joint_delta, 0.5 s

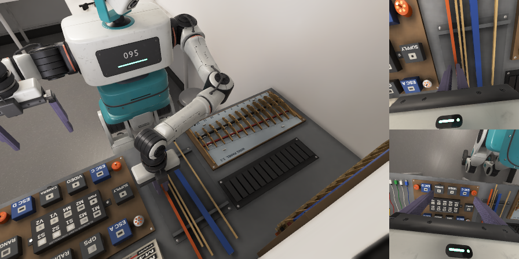R joints 116 78 -77 131 -59 114 -120, 270 -316 1052, 0 0 -100, 0 100 0, 128. L joints 80 -2 -81 68 -103 95 -108, 478 -64 848, 0 0 -100, -4 100 0, 13. Torso joints 314. Base. Camera 799 -117 1535, -56 30 -77, 47 88 1

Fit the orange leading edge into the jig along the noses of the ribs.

L500507501508502502501500 B500500500
